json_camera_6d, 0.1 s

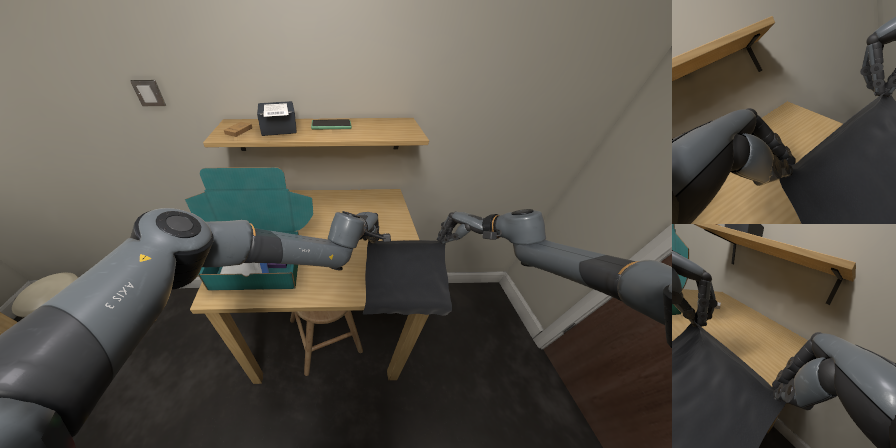R 334 44 788, -39 63 68, -32 -78 54, 0, tips 16 40 124, 24 49 124, 6 52 127, -13 48 121. L 119 44 787, 29 60 74, -22 80 -56, 0, tips 13 -41 124, 24 -49 125, 6 -51 125, -13 -47 121. Base. Head 0 42. Camera 1451, 0 -74 -67
{"right": {"position": [0.334, 0.044, 0.788], "rotation": [-0.866, 0.004, -0.500, -0.315, -0.780, 0.541], "gripper": 0.000, "thumb": [0.016, 0.040, 0.124], "index": [0.024, 0.049, 0.124], "middle": [0.006, 0.052, 0.127], "ring": [-0.013, 0.048, 0.121]}, "left": {"position": [0.119, 0.044, 0.787], "rotation": [0.932, 0.005, -0.363, -0.223, 0.797, -0.561], "gripper": 0.000, "thumb": [0.013, -0.041, 0.124], "index": [0.024, -0.049, 0.125], "middle": [0.006, -0.051, 0.125], "ring": [-0.013, -0.047, 0.121]}, "base": [0.000, 0.000, 0.000], "head": [0.000, 0.734]}

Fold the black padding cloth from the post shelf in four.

{"right": {"position": [0.334, 0.045, 0.790], "rotation": [-0.867, 0.004, -0.499, -0.315, -0.780, 0.541], "gripper": 0.000, "thumb": [0.021, 0.072, 0.109], "index": [0.022, 0.032, 0.116], "middle": [0.006, 0.039, 0.120], "ring": [-0.013, 0.048, 0.121]}, "left": {"position": [0.118, 0.044, 0.789], "rotation": [0.932, 0.005, -0.363, -0.223, 0.797, -0.561], "gripper": 0.000, "thumb": [0.021, -0.072, 0.110], "index": [0.022, -0.031, 0.116], "middle": [0.006, -0.042, 0.120], "ring": [-0.013, -0.048, 0.121]}, "base": [0.000, 0.000, 0.000], "head": [-0.002, 0.733]}
